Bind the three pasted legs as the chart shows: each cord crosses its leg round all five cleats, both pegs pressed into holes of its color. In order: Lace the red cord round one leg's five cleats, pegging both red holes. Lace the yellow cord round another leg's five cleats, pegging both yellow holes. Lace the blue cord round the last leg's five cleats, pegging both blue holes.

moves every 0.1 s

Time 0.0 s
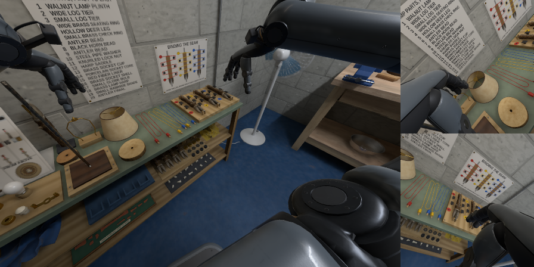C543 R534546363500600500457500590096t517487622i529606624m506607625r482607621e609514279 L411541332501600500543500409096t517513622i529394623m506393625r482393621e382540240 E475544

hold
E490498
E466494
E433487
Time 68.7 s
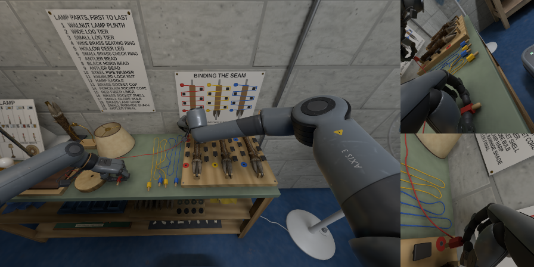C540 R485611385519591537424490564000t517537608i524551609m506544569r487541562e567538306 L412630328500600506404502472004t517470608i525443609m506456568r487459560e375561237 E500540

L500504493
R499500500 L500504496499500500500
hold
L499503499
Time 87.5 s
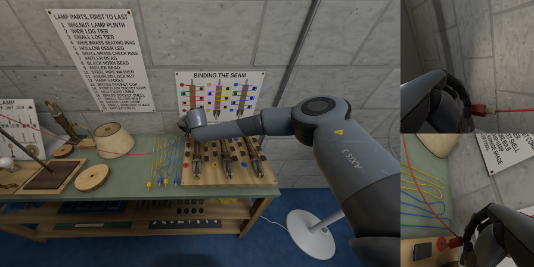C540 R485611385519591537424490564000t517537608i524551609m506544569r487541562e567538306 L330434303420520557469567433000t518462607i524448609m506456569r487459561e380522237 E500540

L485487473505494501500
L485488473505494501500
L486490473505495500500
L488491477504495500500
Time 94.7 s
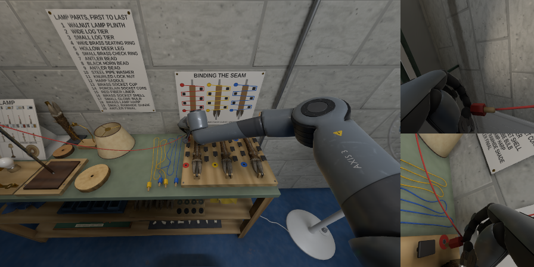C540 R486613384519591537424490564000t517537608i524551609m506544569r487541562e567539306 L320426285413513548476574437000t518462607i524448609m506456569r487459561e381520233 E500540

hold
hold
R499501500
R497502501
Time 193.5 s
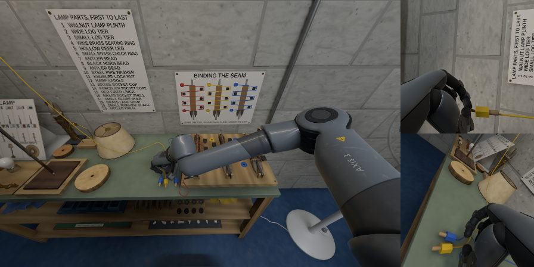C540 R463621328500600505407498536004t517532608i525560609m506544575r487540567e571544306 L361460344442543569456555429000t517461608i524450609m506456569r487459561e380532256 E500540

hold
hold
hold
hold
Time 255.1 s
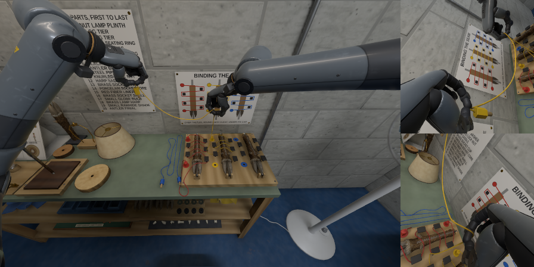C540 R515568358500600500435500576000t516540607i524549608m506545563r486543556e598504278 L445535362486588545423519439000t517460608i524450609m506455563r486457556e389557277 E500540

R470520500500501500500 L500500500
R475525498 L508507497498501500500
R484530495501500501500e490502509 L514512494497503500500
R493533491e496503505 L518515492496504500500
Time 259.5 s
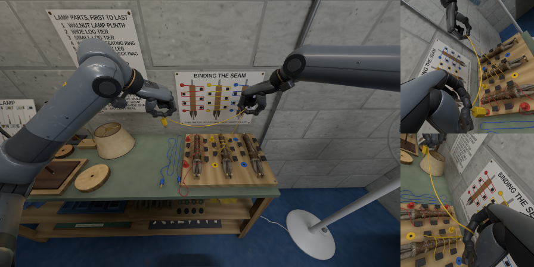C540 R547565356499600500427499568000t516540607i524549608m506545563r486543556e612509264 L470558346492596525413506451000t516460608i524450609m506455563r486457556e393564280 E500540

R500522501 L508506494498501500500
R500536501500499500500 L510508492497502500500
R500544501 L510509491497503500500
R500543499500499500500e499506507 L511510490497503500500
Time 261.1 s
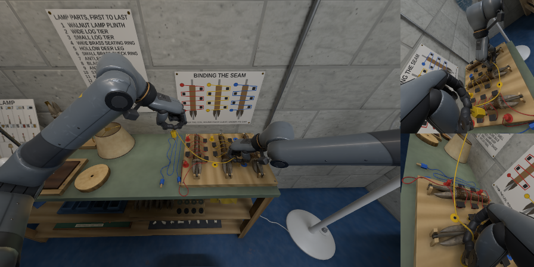C540 R539612336500600499423500564000t516540607i524549608m506545563r486543556e616520268 L478565338494598517410502457000t516460608i524450609m506455563r486457556e396567281 E500540

R465503500 L484486514505496500500
R462501502500499501500 L486487512504497500500
R458498504500499501500 L489490510503498500500
R457493504501499500500 L491492508503498500500
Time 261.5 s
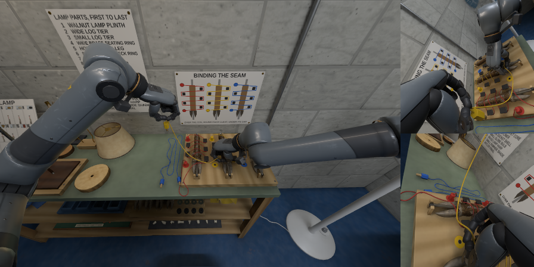C540 R520612337500600500422500563000t516540607i524549608m506545563r486543556e609523279 L472560344493597523412505452000t516460608i524450609m506455563r486457556e394565280 E500540

R461487503501499500500 L492492507503498500500
R476472500500498501500 L493493506503498500500
R492457498 L493493506502498500500
R501450496500499500500
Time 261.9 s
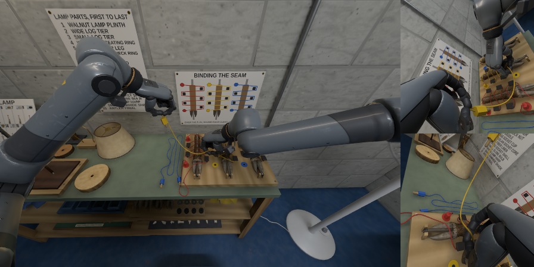C540 R512599337499600500421500561000t516540607i524549608m506545563r486543556e604517281 L469557347492596526414507450000t516460608i524450609m506455563r486457556e393564280 E500540

R504450496500498500500e503474479 L500499500
R505451497e504479479 L503503498
R505453497e505485481 L505505496499501500500
R503461497499498500500e504491486 L505504495
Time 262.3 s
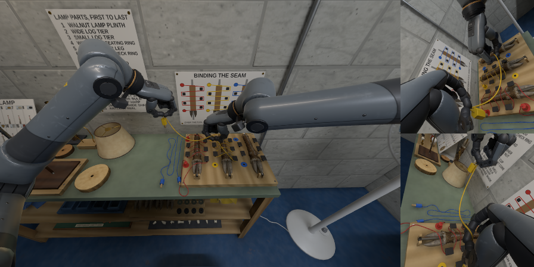C540 R514578336499600500420499560000t516540607i524549608m506545563r486543556e606509273 L470558346493597525413506451000t516460608i524450609m506455563r486457556e394565280 E500540

R502472498 L503503496499501500500
R501485499
hold
hold
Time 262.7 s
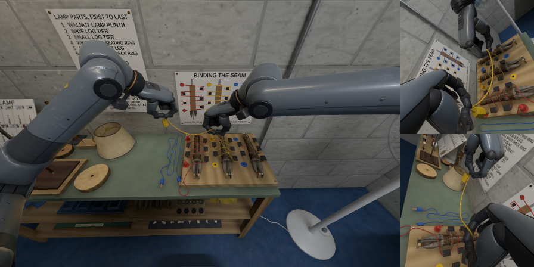C540 R514572335499600500419500559000t516540607i524549608m506545563r486543556e607507270 L471558345493597524413506451000t516460608i524450609m506455563r486457556e394565280 E500540

hold
hold
hold
hold
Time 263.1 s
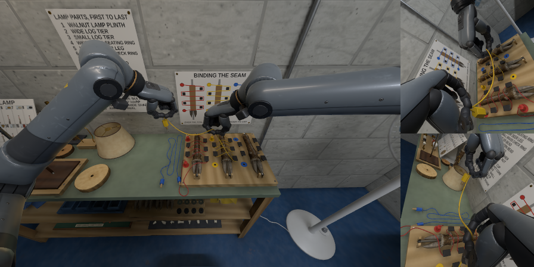C540 R514572335499600500419500559000t516540607i524549608m506545563r486543556e607507270 L471558345493597524413506451000t516460608i524450609m506455563r486457556e394565280 E500540

hold
hold
hold
hold
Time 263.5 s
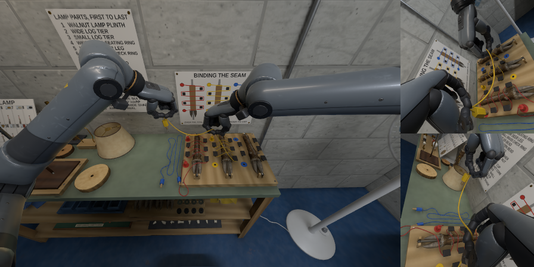C540 R514572335499600500419500559000t516540607i524549608m506545563r486543556e607507270 L471558345493597524413506451000t516460608i524450609m506455563r486457556e394565280 E500540

hold
hold
hold
hold
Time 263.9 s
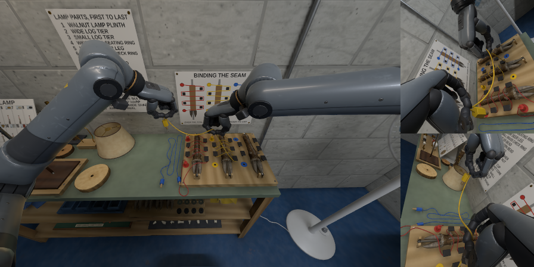C540 R514573335499600500419500559000t516540607i524549608m506545563r486543556e607507270 L471558345493597524413506451000t516460608i524450609m506455563r486457556e394565280 E500540

hold
hold
hold
R502508499500498500500 L503508500499500500500
R504518497499496500500 L507517500498500500500
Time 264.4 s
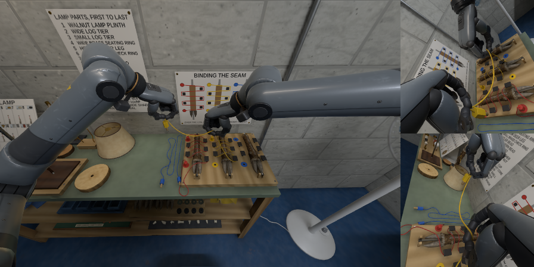C540 R515575335499600499418500557000t516540607i524549608m506545563r486543556e607508271 L471561345493597523413505451000t516460608i524450609m506455563r486457556e394565280 E500540

R505529495497493500500 L510526501498500499500
R506536493496490501500 L512533501497500499500
R507538490495490501500e503512507 L514537501497500499500
R508537488496490501500e502511506 L515537500497500499500
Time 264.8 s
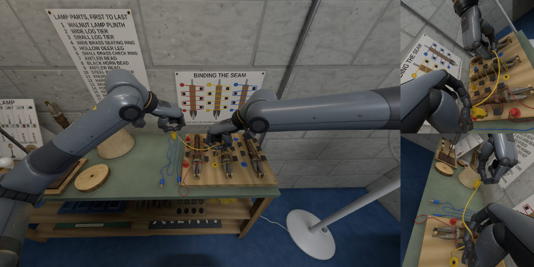C540 R518590331499600493411502545000t516540607i524549608m506545563r486543556e608513273 L477575346494598519413504451000t516460608i524450609m506455563r486457556e395571279 E500540

R507535485496490500500 L518534499497500499500
R507534482496491500500 L521532499497500499500
R507531480496491501500 L525529499497500499500
R508529478496490501500 L528527498497500499500
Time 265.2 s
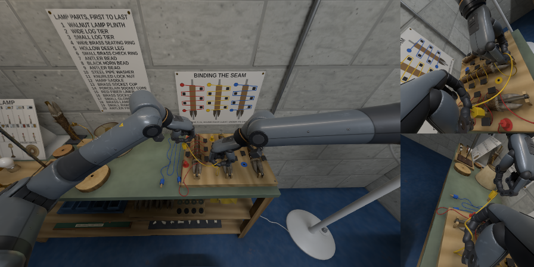C540 R520603324499599488406503534000t516540607i524549608m506545563r486543556e610519275 L485588345495599515413503450000t516460608i524450609m506455563r486457556e399577280 E500540

R507527476496490500500 L531523497498500499500
R507527475496491500500 L532521497498500498500
R507526475496491501500e503509501 L533521497498500498500
R506525475496492501500 L532520497497500499500
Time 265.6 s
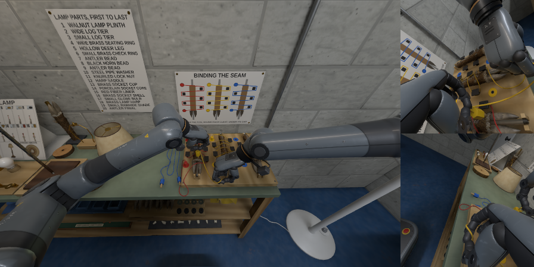C540 R524616312500598482402504518000t516540607i524549608m506545563r486543556e612524275 L501599344497599510413502450000t516460608i524450609m506455563r486457556e407583284 E500540

R505520480497493500500 L526516498
R504515486498495500500 L518512499499500499500
R502508492499497500500 L509506499
hold
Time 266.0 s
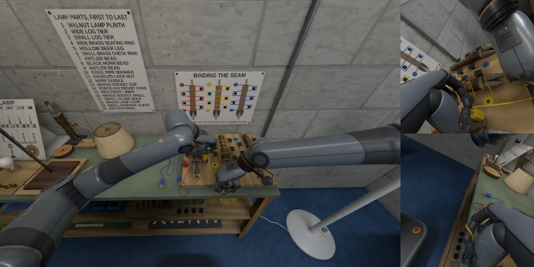C540 R525621307502598480401504512000t516540607i524549608m506545563r486543556e613527276 L508603344497600508413502450000t516460608i524450609m506455563r486457556e413585287 E500540

hold
hold
hold
hold
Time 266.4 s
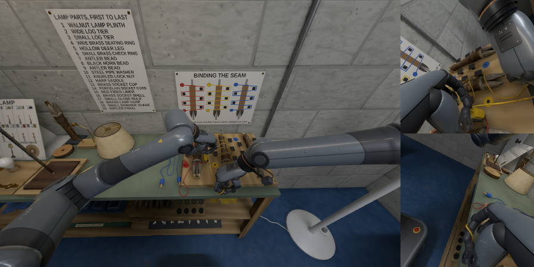C540 R525621307502598480401504512000t516540607i524549608m506545563r486543556e613527276 L508603344497600509413502450000t516460608i524450609m506455563r486457556e413585287 E500540

hold
Rt502504500i500496499r500500501
Rt501493509i501510511m500499504r500499503
Rt496469517i503538519m500498507r500498508
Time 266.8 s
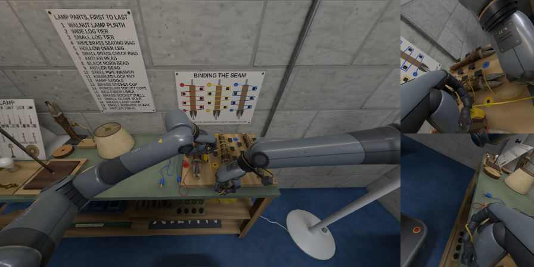C540 R525621307502598480401504512000t516537612i524554615m506544565r487542558e613527276 L508603344498600509413502450000t516460608i524450609m506455563r486457556e413585287 E500540

Rt497451513i505551514m500500507r500499507 L501500500
Rt501456506i504544503m500500506r500499506
Rt504476499m500500506r500499504
Rt504490498m500500504
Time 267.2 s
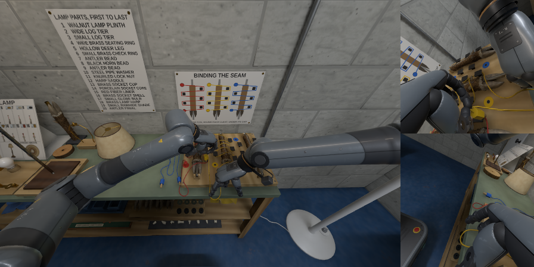C540 R525621307502598480401504512066t516490623i529602625m506543574r487540566e613527276 L508603344497600509413502450000t516460608i524450609m506455563r486457556e413585287 E500540

L499500499
hold
hold
R500496504t500507501i500496500
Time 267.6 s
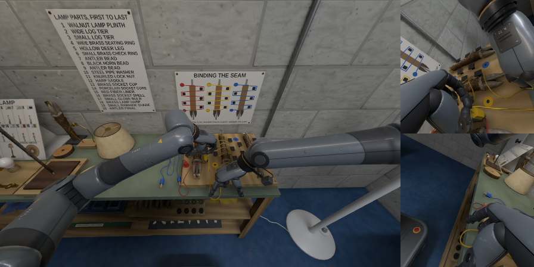C540 R525621307502598480401504512069t517488622i529603625m506544575r487540567e613527276 L508603343498600509413502450000t516460608i524450609m506455563r486457556e413585287 E500540

R502492509t499511501i499490500
R503487513t499511501i499490500
R504483516t499511498i499492499
R507480518t500511492i499492493
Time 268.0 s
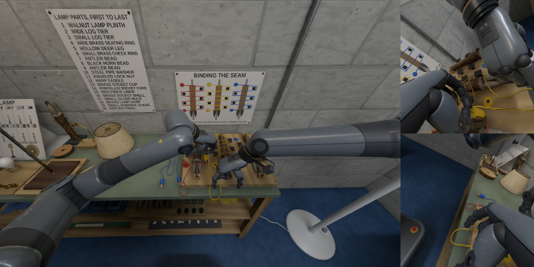C540 R527615313502598480401504512048t516503623i528590625m506544575r487540567e613526275 L508603343497600509413502450000t516460608i524450609m506455563r486457556e413585287 E500540

R510477517t501514485i500489487
R512475516t501511486i500489485 L502500500502497502500
R514474516500501500500t500510491i499491490e503494492 L504501500504495503500
R520475518501503500500t500510497i499490496e504492489 L507502500507492505500
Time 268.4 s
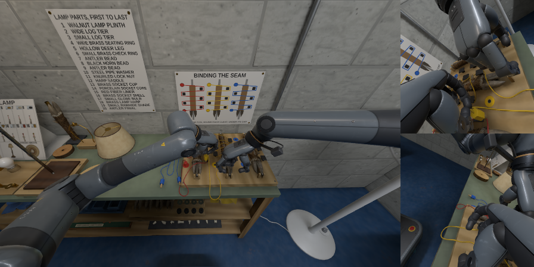C540 R533604321502598480401504513026t517518608i527576610m506544575r487540567e615524272 L508604344494599512416501446000t516460608i524450609m506455563r486457556e414585287 E500540

R526476520503505500500t500511499i499490499 L508503501509490506500
R534479522504507500500t500510500i499488500 L509503500510489507500
R539482524506509499500t500507500i500494500 L509503500510489507500
R541484524506511499500t500504500i500494500 L509504500511488507500
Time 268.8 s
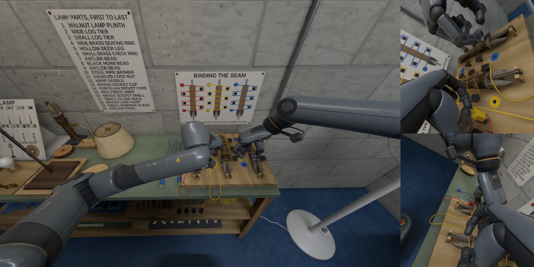C540 R548596331500599488403503525009t517529608i526564610m506544575r487540567e619523264 L512605345480595524426502433000t516460608i524450609m506455563r486457556e420586290 E500540

R540484525507511499500t500504500 L509504500511488507500
R540484525507510499500t500495499i500496498 L508503500510489507500
R538485524506510500500t500497500i500499500 L508504501510489506500
R532488519505509500500t500501500 L508504501510488507500
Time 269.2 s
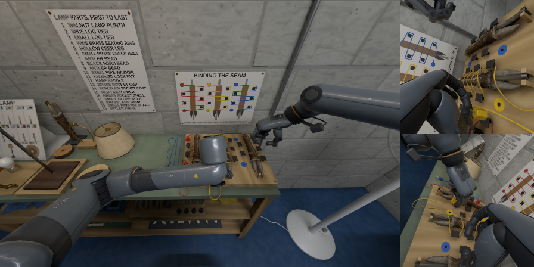C540 R564589342499600497408500540009t517527608i525561609m506544575r487540567e622523257 L515607345466588534439507421000t516460608i524450609m506455563r486457556e428587293 E500540

R523491514504506499500t500503500 L508505500510488507500
R512495507503503499500t500504500 L509506500510489507500
Rt500501499i500497499 L508508501510490507500
Rt500501500i500499500 L505508500507492505500
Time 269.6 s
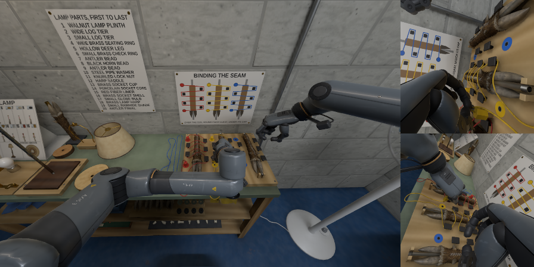C540 R569587345500600500410500544004t518531607i525560609m506544575r487540567e622523255 L518609345451578539451513414000t516460608i524450609m506455563r486457556e439587295 E500540

Ri500498499 L503508500504496502500
R499500500t500501500i500501500 L501505500502499501500
hold
L500500500500500500500
